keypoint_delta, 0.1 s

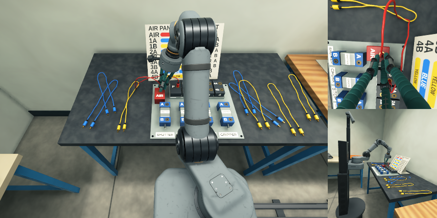R -11 612 567, -24 97 -7, -69 -12 71, 16. Base. Head 0 55. Camera 690, 0 82 57, 100 0 0

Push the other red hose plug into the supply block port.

R502501501507501493493499507 B500500500
